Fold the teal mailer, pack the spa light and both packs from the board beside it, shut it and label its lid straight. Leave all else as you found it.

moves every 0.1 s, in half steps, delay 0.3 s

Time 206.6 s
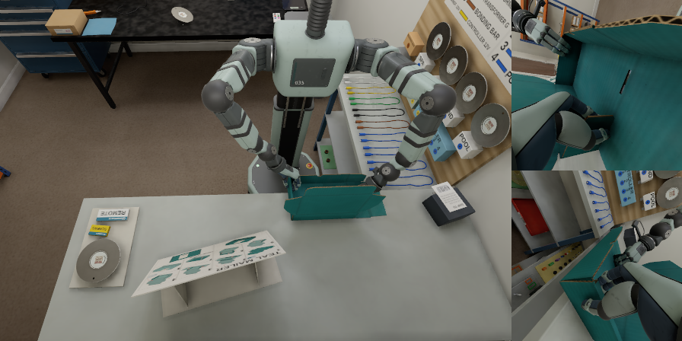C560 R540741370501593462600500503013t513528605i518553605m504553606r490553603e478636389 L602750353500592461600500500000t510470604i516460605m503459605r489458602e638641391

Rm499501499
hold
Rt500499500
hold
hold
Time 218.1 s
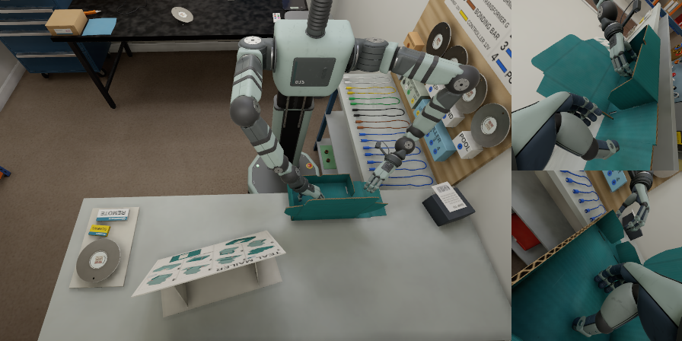C560 R560749358500599484600499494061t511503604i517578605m503576605r489577602e496646384 L623739372469589467561546565044t513489605i517432605m503432605r489432602e672648420

L505560503
L498570499
L486550490
L475520480500500500500
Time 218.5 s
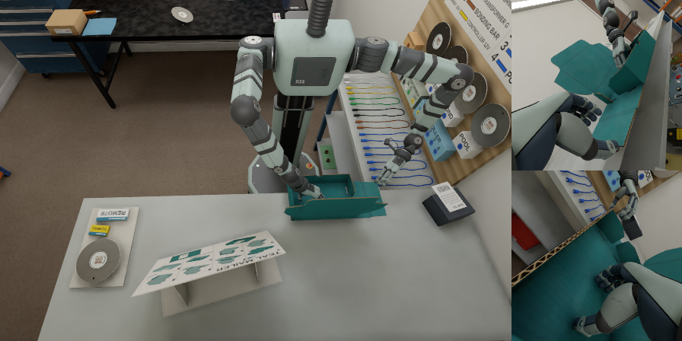C560 R560749358500599484600499494061t510504604i517578605m503576605r489577602e496647384 L634744379464585461558553562044t513489604i517432605m503432605r489432602e677655431

L467504475
L467500475
L478500484
hold
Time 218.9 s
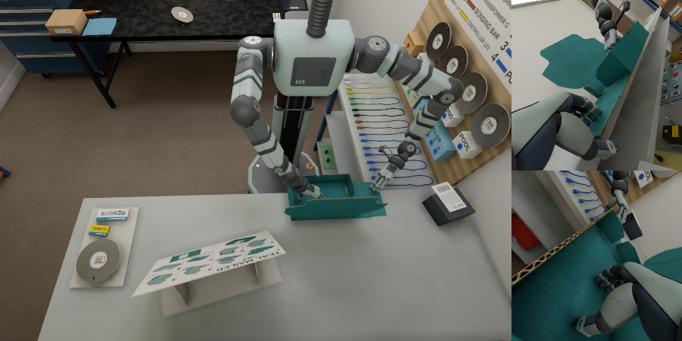C560 R560749358500599484600499494061t511503604i517578605m503576605r489577602e496646384 L631753377463585461558553562044t513489604i517432605m503432605r489432602e674665425

hold
L495482491t500498500m501501500
L495464483501502498500t500497500
L491446486506502494500
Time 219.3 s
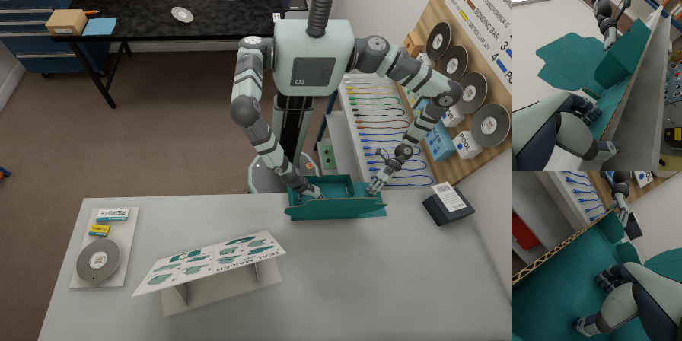C560 R560749358500599484600499494061t511503604i517578605m503576605r489577602e496646384 L627753374464585461558553562046t513491604i517432605m503432605r489432602e672666422

L485432492510500491500t499497500e520422525
L475428495510500491500t499497500
L465432496510500491500m499500500
L456438495510500491500
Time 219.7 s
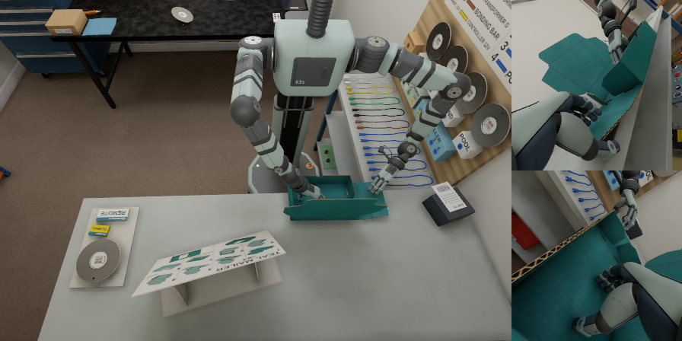C560 R560749358500599484600499494061t511503604i516578605m503576605r489577602e496646384 L626744371466587464560549563045t513490604i517432605m504433605r489432602e674658423

L450442494510500491500
L442450495512500490500t500496500
L434458497512500490500
L432468498510500493500t502495500
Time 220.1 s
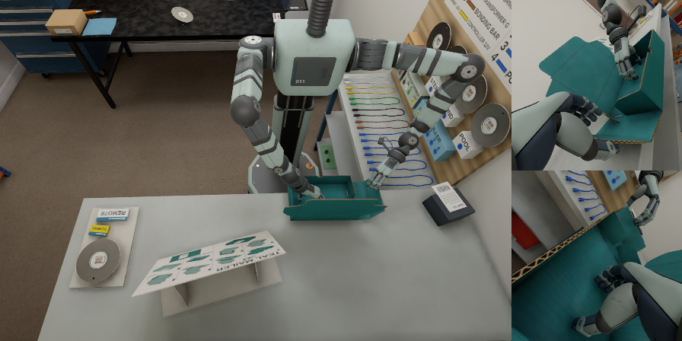C560 R560749358500599484600499494061t511503604i516578604m503576605r489577602e496646384 L619731371472591470563541566045t511491605i517432605m503433605r489432602e675642426

L432478496508502493500
L438488496508500493500t501500500
L449494497506500494500t501502500
L470496499
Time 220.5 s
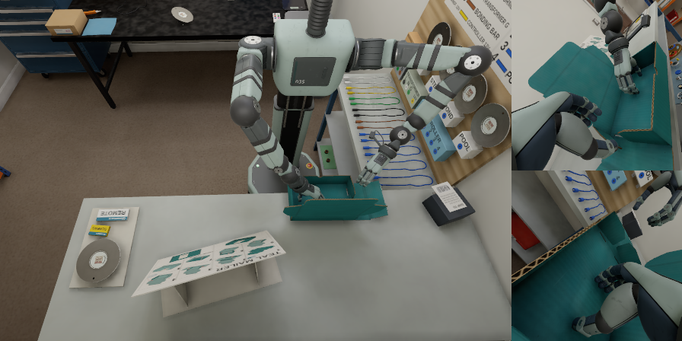C560 R560749358500599484600499494061t511503604i516578605m503576605r489577602e497646384 L606723370478595477565531569042t512487605i517432605m503433605r489432602e668630420

Lt500502500
L498500501500500500500
hold
L502500499
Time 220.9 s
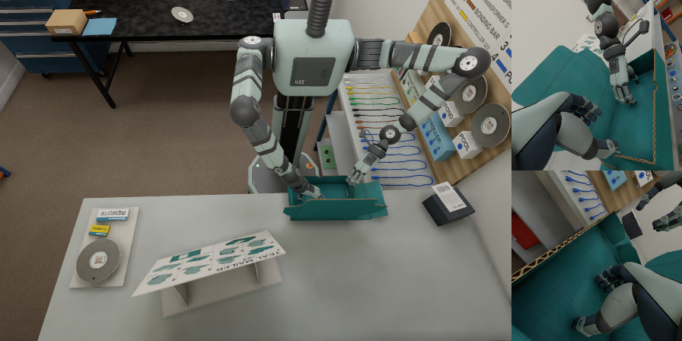C560 R560749358500599484600499494061t511503604i516578605m503576605r489577602e497646384 L597722370482596481566526570042t513488604i517432605m503433605r489432602e661626412

L523506501497500503500
L549512502494500506500
L571518505492500509500
L583520506490500509500
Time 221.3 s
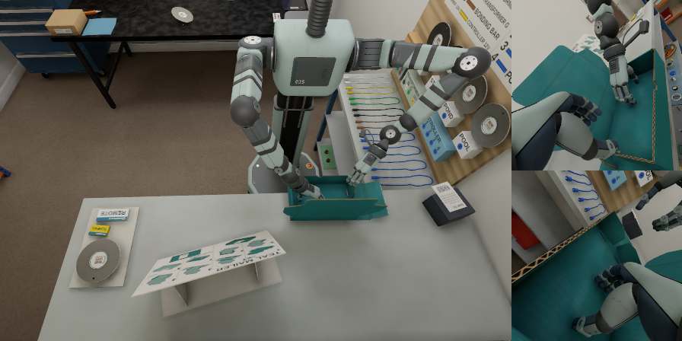C560 R560749358500599484600499494061t511503604i516578605m503576605r489577602e497646384 L598722370481596481566527570043t513489605i517432605m503433605r489432602e661626412

L585520505488500510500
L581516504490502507500
L563508500491514499500
L541498492495528489500e498492501
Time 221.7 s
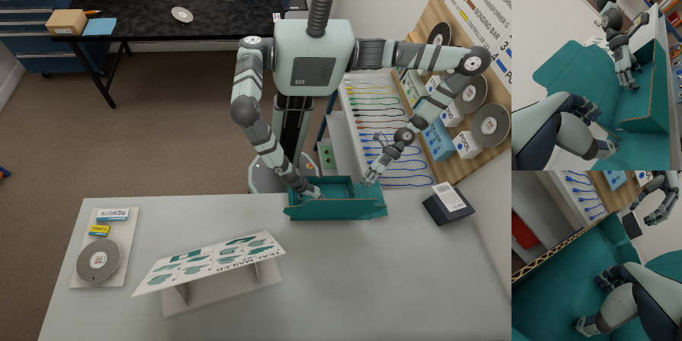C560 R560749358500599484600499494061t511503604i516578604m503576605r489577602e497646384 L612725370476594475564535568043t513489604i517432605m503433605r489432602e671633422

L524490484494548479500e479474473
L519486480494562473500
L516486478494568468500
L519490480494564473500
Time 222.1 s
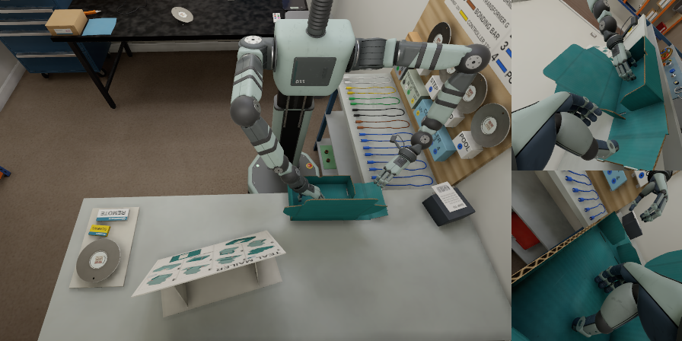C560 R560749358500599484600499494061t511503604i516578605m503576605r489577602e496646384 L627727370473592472575538555043t513489604i517432605m503433605r489432602e674635428

L529498487495544483500
L539512496496526495500
L539544505498512507500
L531572505500502515500
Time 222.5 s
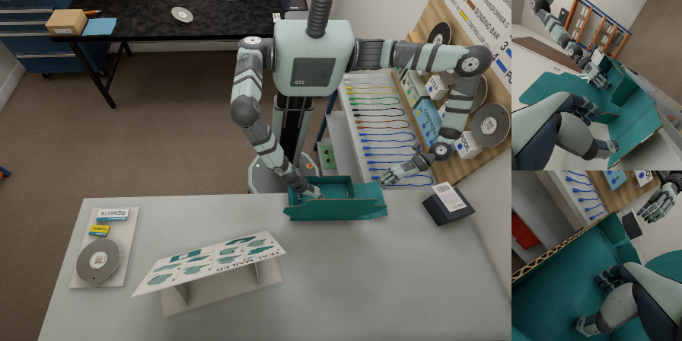C560 R560749358500599484600499494061t511503604i516578605m503576605r489577602e496646384 L632724365481596478597522511043t513489604i517432605m503433605r489432602e665628416

L507564502501498516500
L477538499500500519500
L448508493498500534500
L432490490498498547500
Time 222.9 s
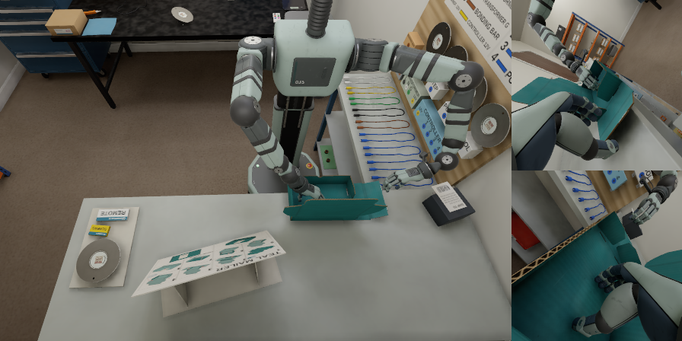C560 R560749358500599484600499494061t511503604i516578604m503576605r489577602e496646384 L639735366474594479596528503043t513489604i517432605m503433605r489432602e668640415

L431484488497498539500
L433482485499500523500
L425482481498500515500
L425486479499500511500
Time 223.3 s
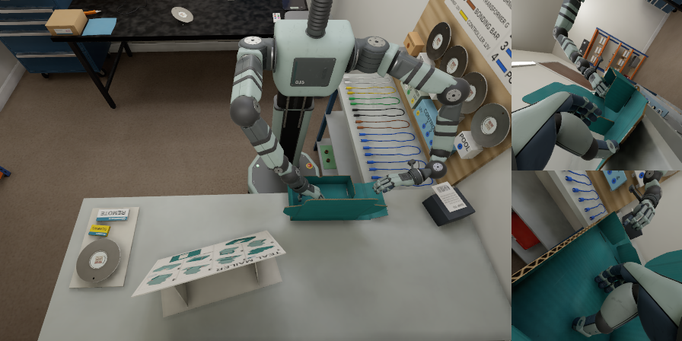C560 R560749358500599484600499494061t511503604i516578605m503576605r489577602e496646384 L627737364449583478585552503043t513489604i517432605m503433605r489432602e670657416

L434492483500500506500
L444498488
L451504490
L455510489
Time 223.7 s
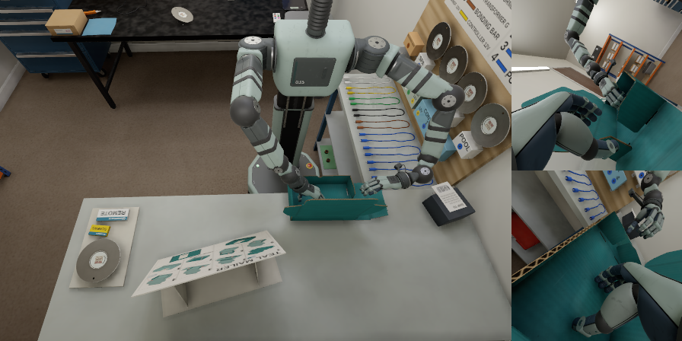C560 R560749358500599484600499494061t511503604i516578605m503576605r489577602e496646384 L614733361441578478579561502043t513489604i517432605m503433605r489432602e667661413

L464516490500500494500
L472520492501500489500
L484514496500500492500
L496506499
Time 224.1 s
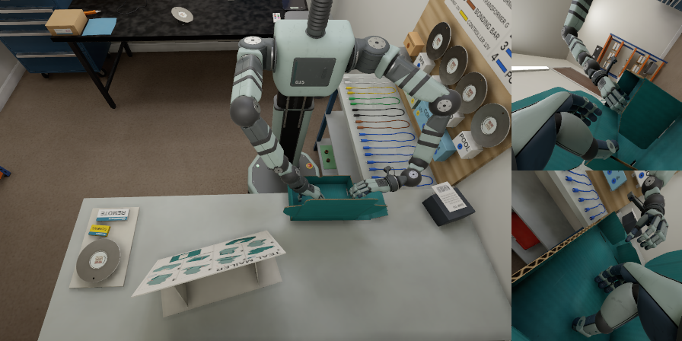C560 R560749358500599484600499494061t511503604i516578605m503576605r489577602e496646384 L602735358441577478579561502043t513489604i517432605m503433605r489432602e663662408

hold
hold
L505474515505496496500e521462514
L516452531510492493500e534432527
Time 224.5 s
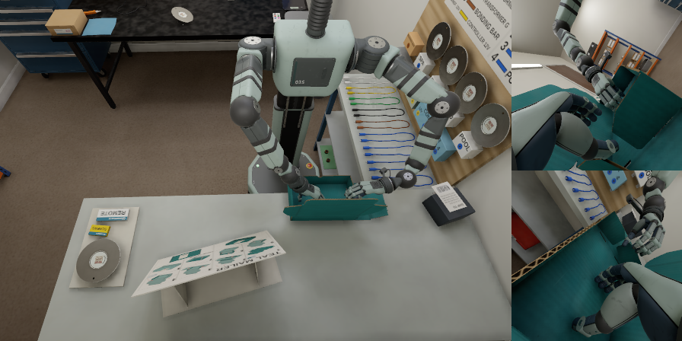C560 R560749358500599484600499494061t511503604i516578605m503576605r489577602e497646384 L599737357444580478582557502043t513489604i517432605m503433605r489432602e660661405

L538460534512488492500e536440537
L559482530513482496500e538468549
L592494522516474499500e545488566
L619502518517470501500
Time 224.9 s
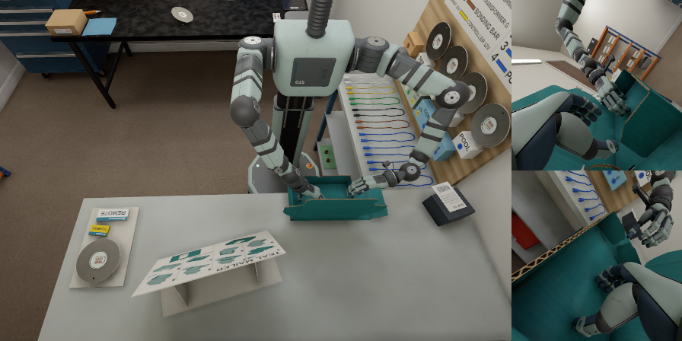C560 R560749358500599484600499494061t511503604i516578605m503576605r489577602e497646384 L602731361448583479584554508043t513489604i517432605m503433605r489432602e664653408

L603506514513476502500
L571512507507484502500
L540532500
L516554499502498499500
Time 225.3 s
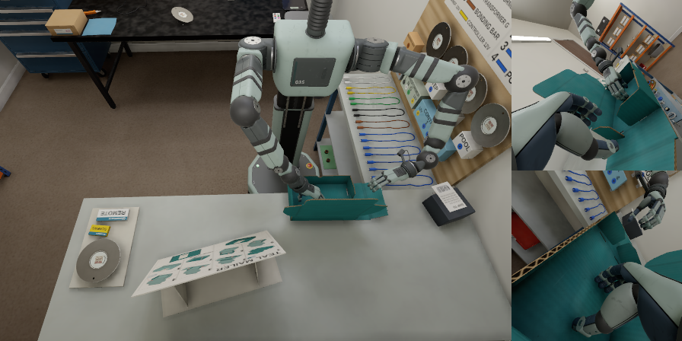C560 R560749358500599484600499494061t511503604i516578605m503576605r489577602e496646384 L621730366452585479581552528043t513489604i517432605m503433605r489432602e673649422

L506562500
L504556501
L502534501
hold
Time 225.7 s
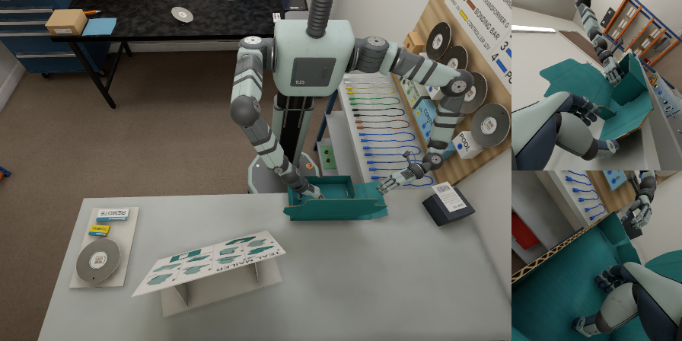C560 R560749358500599484600499494061t511503604i516578605m503576605r489577602e496646384 L632739366453586479578551536043t513489604i517432605m503433605r489432602e675656424

hold
hold
L485500498499500498500
L470500499
L460500500
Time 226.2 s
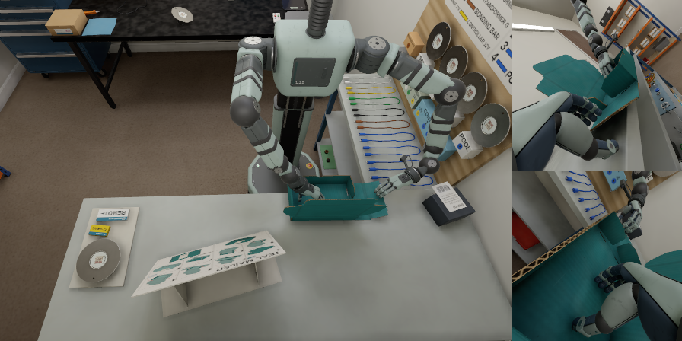C560 R560749358500599484600499494061t511503604i516578605m503576605r489577602e496646384 L633745367453586479578552536043t513489604i517432605m503433605r489432602e673663422

L458496500
L460480500501500498500
L464462499504500493500
L470450497503500491500
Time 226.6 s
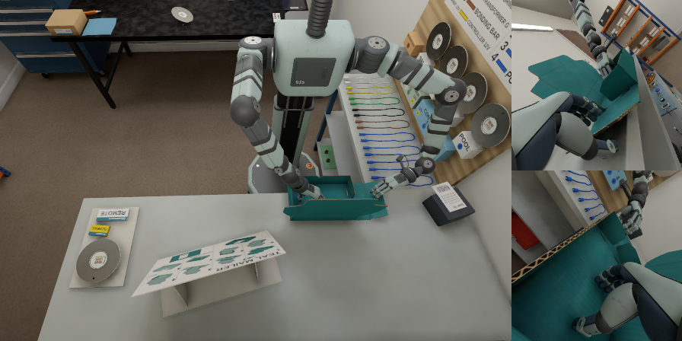C560 R560749358500599484600499494061t511503604i516578605m503576605r489577602e496646384 L628745366453586479578551535043t513489604i517432605m503433605r489432602e672662420

L472448498503500491500
L468450499505500490500e502448508
L461454497505500490500e497450505
L455460497505500490500e489454493
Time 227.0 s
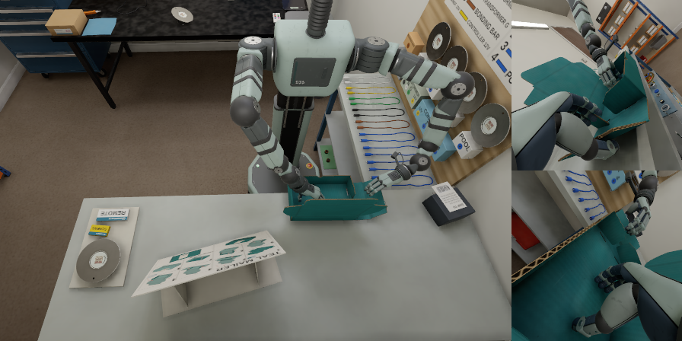C560 R560749358500599484600499494061t511503604i516578605m503576605r489577602e496646384 L621738366457588480580547536044t513489604i517432605m503433605r489432602e672652420

L449464499507502489500t501497500e486460488
L448470499507502489500e483464484
L443476499505500488500t502495500
L436482497505500488500
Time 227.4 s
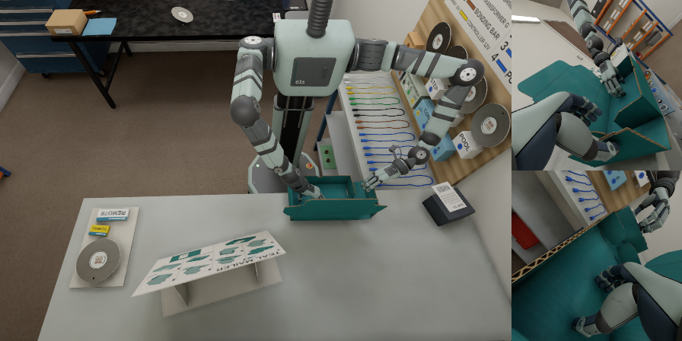C560 R560749358500599484600499494061t511503604i516578605m503576605r489577602e496646384 L614729366464592483583540538046t512492605i517432605m503433605r489432602e671641420

L436488497505500488500t501497500
L462498499t500501500
L498504501500500500500
L545512503497500509500
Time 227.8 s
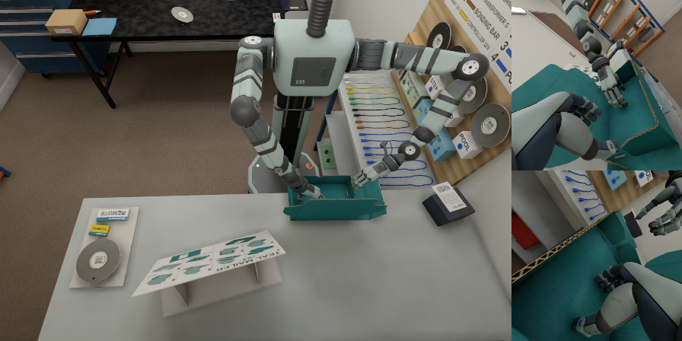C560 R560749358500599484600499494061t511503604i516578605m503576605r489577602e496646384 L602723366472595488587530539043t513488605i517432605m503433605r489432602e666633415

L580518503494500514500
L595518502493500517500
L591514503493500517500
L574506502492504507500
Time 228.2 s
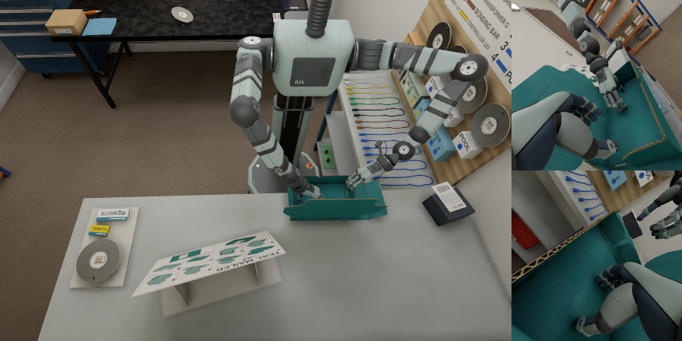C560 R560749358500599484600499494061t511503604i516578605m503576605r489577602e497646384 L601724366473595488587530539044t513489605i517432605m503433605r489432602e666633415

L556498499492512494500
L540488494490526480500
L529482491486538467500
L520478492485540465500
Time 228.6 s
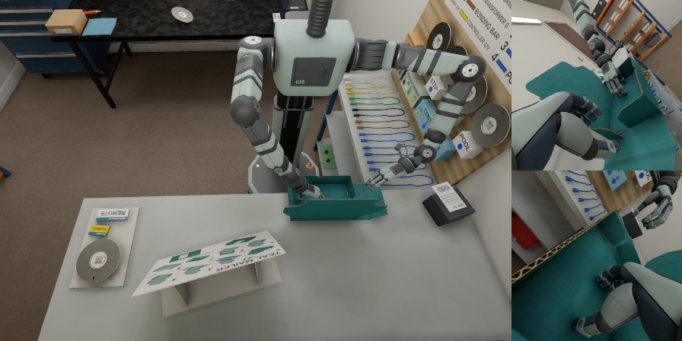C560 R560749358500599484600499494062t511503604i516577604m503576605r489577602e496646384 L620727366463591483584541536044t513489605i517432605m503433605r489432602e673641424

L515480493489534470500
L507488496492520481500
hold
hold
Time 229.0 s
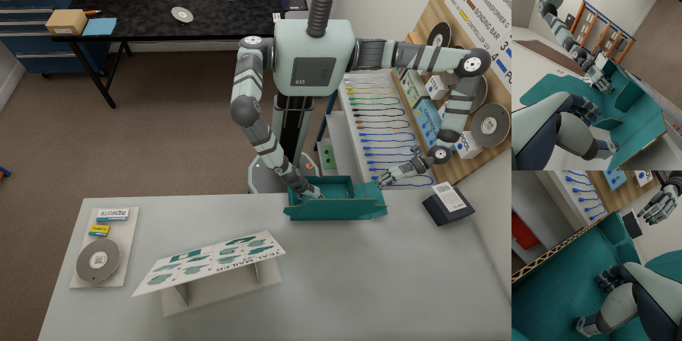C560 R560749358500599484600499494061t511503604i516578605m503576605r489577602e496646384 L628724365477595481596525510044t513489605i517432605m503433605r489432602e668631419

hold
L478518482500500487500
L457536463500500473500
L450548459501500468500e442504434
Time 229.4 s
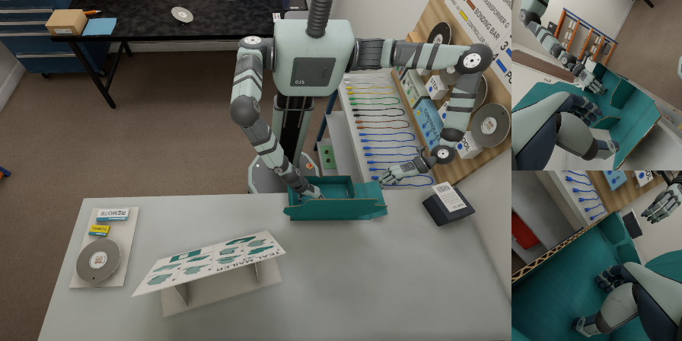C560 R560749358500599484600499494061t511503604i516578605m503576605r489577602e496646384 L630722364483596479598518501044t513489605i517432605m503433605r489432602e665627417

L455554464501500470500
L468556476501500475500
L477554486500500479500
L475536493498500488500
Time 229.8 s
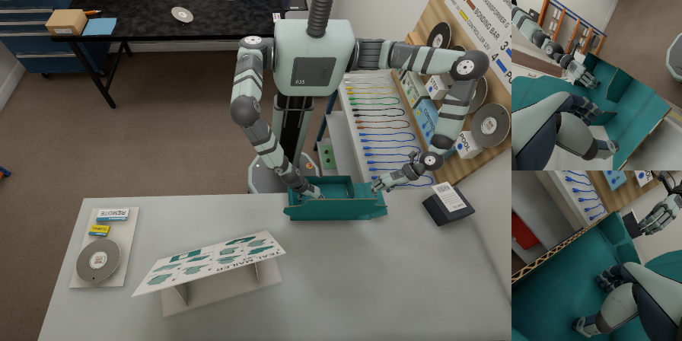C560 R560749358500599484600499494061t511503604i516578605m503576605r489577602e496646384 L623729358498598479600502500044t513489605i517432605m503433605r489432602e657627407

L466514498498500494500
L454502500
L446500500
L452502500
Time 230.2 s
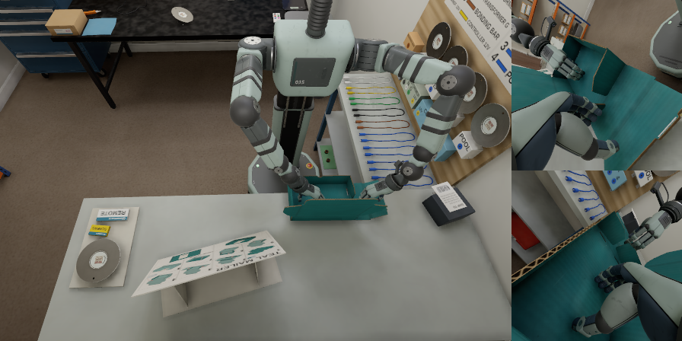C560 R560749358500599484600499494061t511503604i516578605m503576605r489577602e497646384 L618740354513597480599487500044t513489605i517432605m503433605r489432602e647631398

L468500499
L502496501
L531492507501500502500
L543488518498496507500
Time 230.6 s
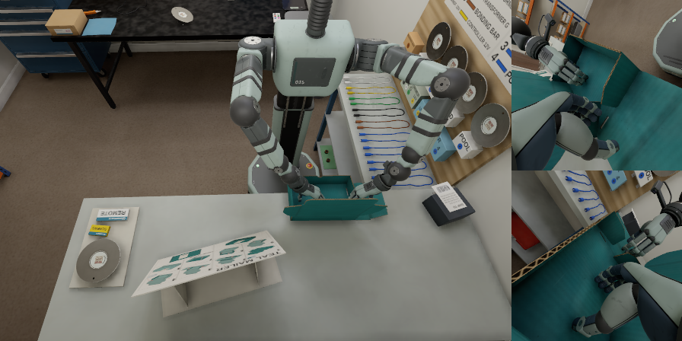C560 R560749358500599484600499494061t511503604i516578605m503576605r489577602e497646384 L608741354514597479599486501044t513489605i517432605m503433605r489432602e642631395

L542484533494490514500
L537482558489480531500e594510569
L525482576484472545500e618530600
L507492577481470548500
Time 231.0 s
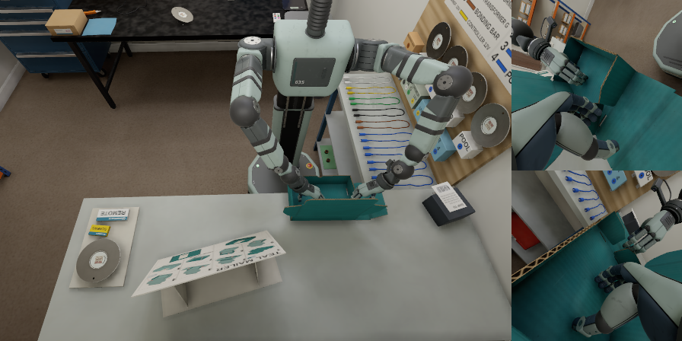C560 R560749358500599484600499494061t511503604i516578605m503576605r489577602e497646384 L612739356512597479599488502044t513489605i517432605m503433605r489432602e646629397

L490506568482472543500
L478516559481472539500
L474522552480472536500
Re501516498 L477524542482476531500e517590528
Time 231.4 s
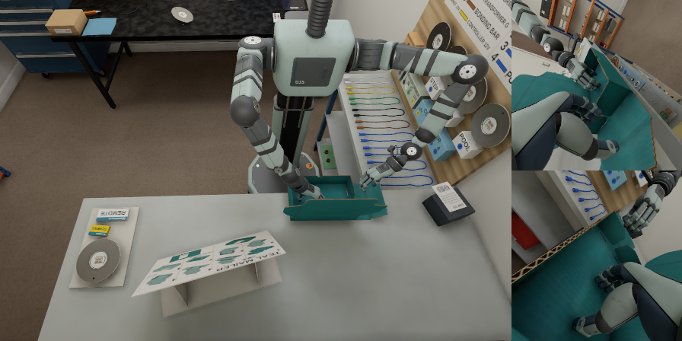C560 R560749358500599484600499494062t511503604i516578604m503576605r489577602e496646384 L617736370489594468596518520044t513489605i517432605m503433605r489432602e668635416

L483524534484478528500e500584508
L485526526482480524500
L491532513482480522500
L497538503482478522500
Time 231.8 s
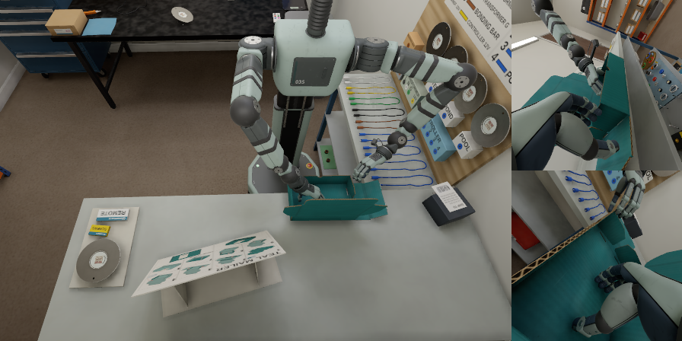C560 R560749358500599484600499494061t511503604i516578605m503576605r489577602e496646384 L612740381472583452582547534044t513489605i517432605m503433605r489432602e676654428

L499542496482480522500
L500544492481482520500e463602522
L502532493488486514500e479572534
L504514499495492506500
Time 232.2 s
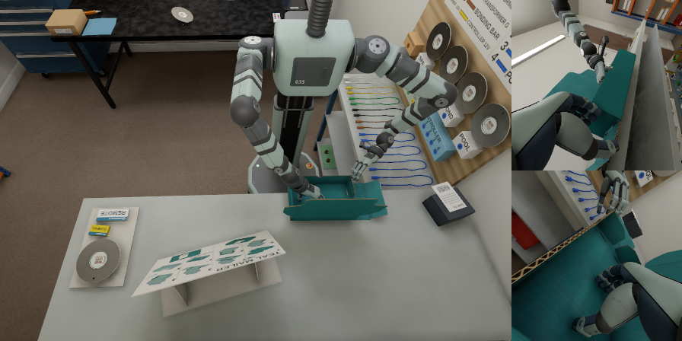C560 R560749358500599484600499494061t511503604i516578605m503576605r489577602e496646384 L610746384467570436566565538044t513489605i517432605m503433605r489432602e672674426

L498504501
hold
hold
hold
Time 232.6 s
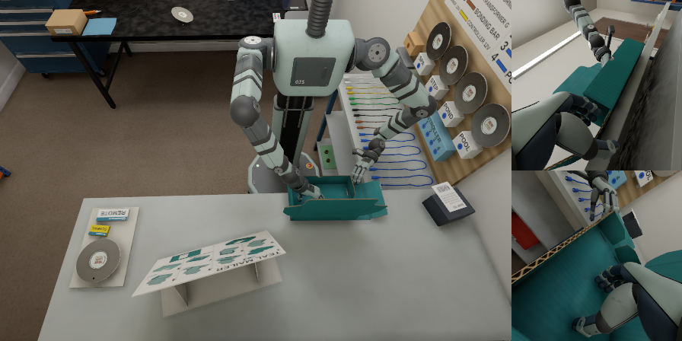C560 R560749358500599484600499494061t511503604i516578605m503576605r489577602e496646384 L611752382467560427554575537044t513489605i517432605m503433605r489432602e667689430

L498498488e503498503
L499498475e504498507
L500500466e504496505
L501500464
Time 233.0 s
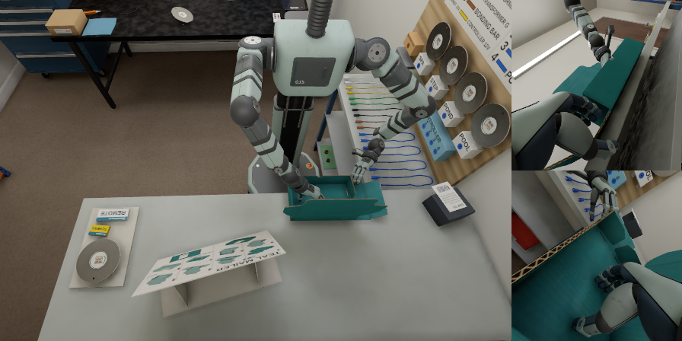C560 R560749358500599484600499494061t511503604i516578605m503576605r489577602e496646384 L611752382467560427554575537044t513489605i517432605m503433605r489432602e666689430

L502500472
L501496483498502501500
L502482493496504499500
L500468500494508500500
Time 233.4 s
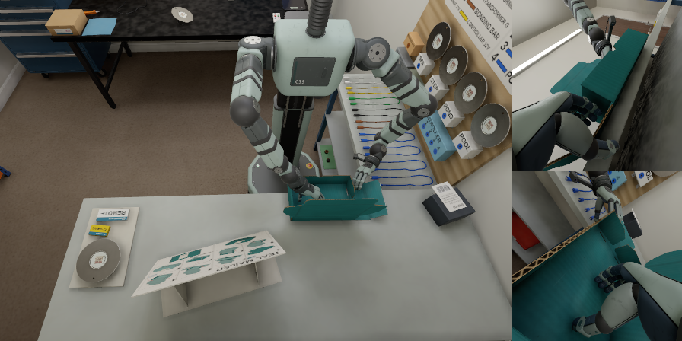C560 R560749358500599484600499494061t511503604i516578605m503576605r489577602e496646384 L611752375467560427554575537044t513489605i517432605m503433605r489432602e667688430

L497462503491506497500
L490462503489504493500
L484464501492506488500t499499500
L477466501497510482500
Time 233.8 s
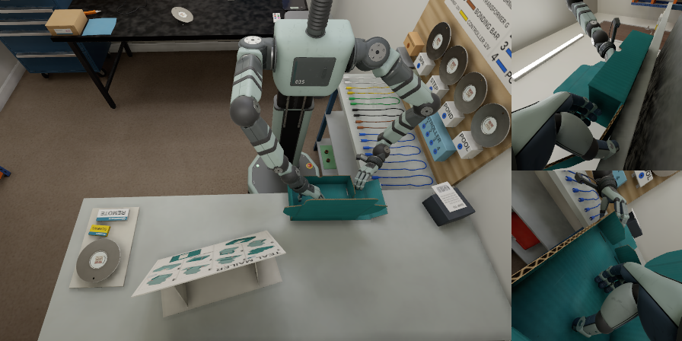C560 R560749358500599484600499494061t511503604i516578605m503576605r489577602e496646384 L612748374465557426556577532044t513489605i517432605m503433605r489432602e668686430

L475472499504516478500
L477482499508520472500t499497500
L479488498510520470500t498496500
L479492500510520472500
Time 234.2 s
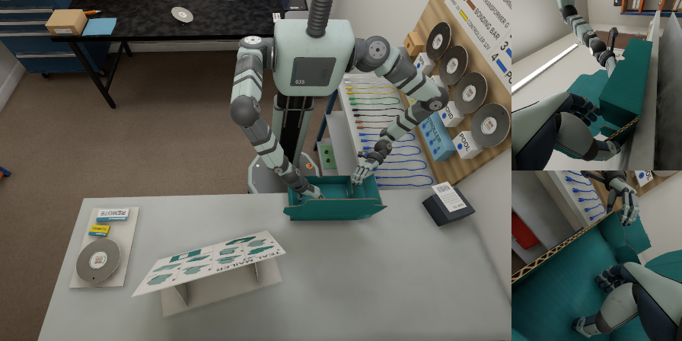C560 R560749358500599484600499494062t511503604i516578605m503576605r489577602e496646384 L608740374466557425565571525046t513491605i517432605m503433605r489432602e672679430

L479494500508516472500t498495500e514462512
L481494500507512475500e509472508
L487496500504508486500t499494500i501500500
hold
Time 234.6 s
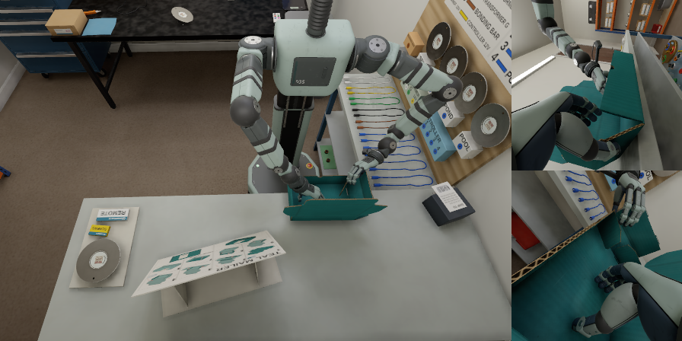C560 R560749358500599484600499494062t511503604i516578605m503576605r489577602e496646384 L604739374470569434582554519046t512492605i517432605m503433605r489432602e676667430

Lt499493499
hold
hold
Lt500494499
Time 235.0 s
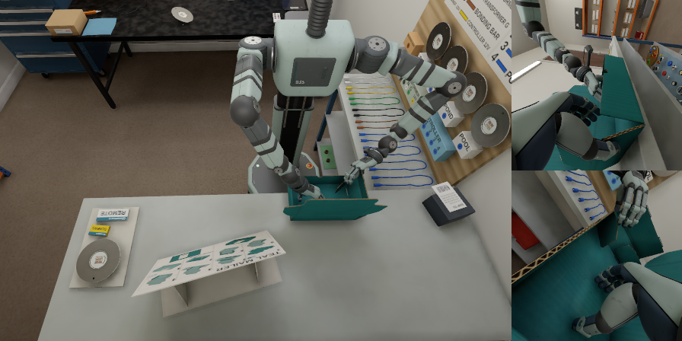C560 R560749358500599484600499494062t511503604i516578605m503576605r489577602e496646384 L603738374473573437587546516045t512491605i518432605m503433605r489432602e677663431

hold
Lt500495500
hold
hold
